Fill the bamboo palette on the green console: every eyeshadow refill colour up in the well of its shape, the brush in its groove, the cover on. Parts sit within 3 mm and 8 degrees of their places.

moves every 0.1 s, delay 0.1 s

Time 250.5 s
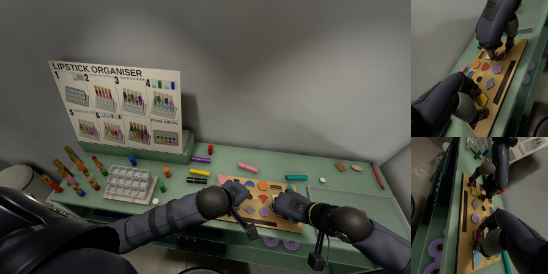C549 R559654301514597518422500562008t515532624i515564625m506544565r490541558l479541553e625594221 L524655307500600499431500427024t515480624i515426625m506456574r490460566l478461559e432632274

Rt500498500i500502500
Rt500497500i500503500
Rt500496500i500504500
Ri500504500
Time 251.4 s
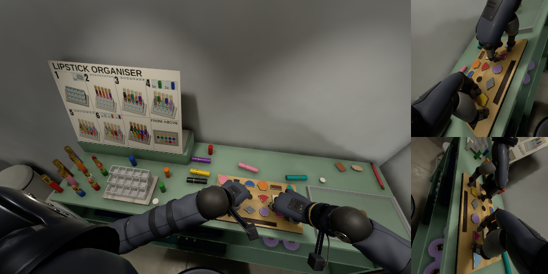C549 R559655302514597518422500562017t515526624i515570625m506544565r490541558l479541553e624594221 L524655307500600499431500427024t515480624i515426625m506456574r490460566l478461559e432632274

R500494501t500501500
R500494500t501500500i500498500m500499503r500500502l500500502
R500497500m500499506r500500504l500499504 Li500499500
Rm500500506
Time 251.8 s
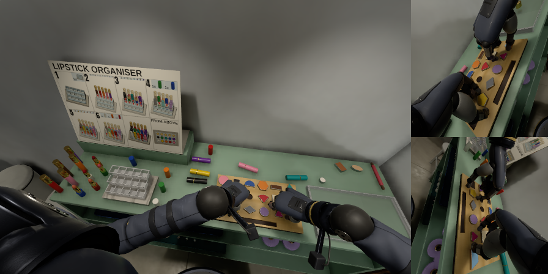C549 R559653302514597518422500562017t515526624i515570625m506544566r490541558l479541553e625594221 L524655307500600499431500427024t515480624i515426625m506456574r490460566l478461559e432632274

Rm500500502r500500504l500500503
Rm500500502l500500502
Rt500496500i500503500m500500502 L500496500
Rr500500502l500500501 L500489500
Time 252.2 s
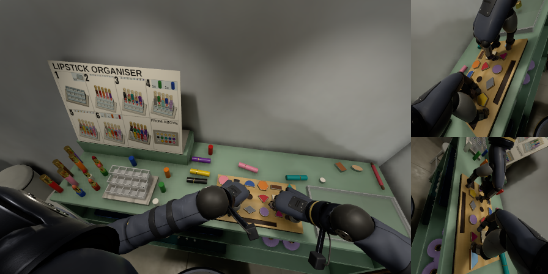C549 R559652302514597518422500562016t515525624i515569625m506543571r490541563l478540557e625593221 L524655307500600499431500427024t515480624i515426625m506456574r490460566l478461559e432632274

Rm500500502l500500501 L498478502500501500500i500501500
Rm500500502 L494468505500502500500
Rr500499501 L487463510500504500500
Rl501499501 L480463515500506500500
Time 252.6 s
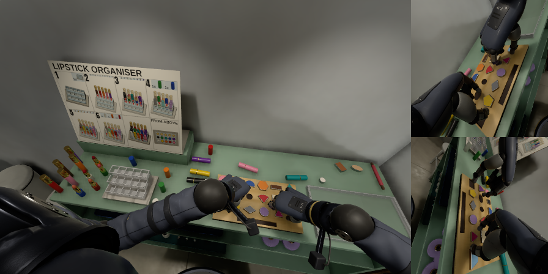C549 R559652302514597518422500562021t515522624i516572625m506543573r490541565l478540559e625593221 L523646308500600500430500428024t515480624i515426625m506456574r490460566l478461559e434632277

L474467519500508500500
L469472523500509500500
L466477525500510500500
L464483527500511501500
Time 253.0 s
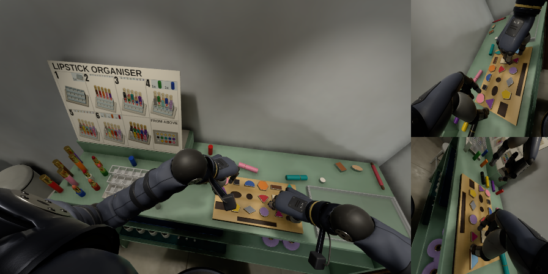C549 R559653302514597518422500562021t515521624i515572625m506543574r490540566l479539560e625593221 L512631316500600500423500437024t515480624i515426625m506456574r490460566l478461559e427627287

L465489526500511501500
L467494524500510500500
L473498520500508500500
L482499514500506500500
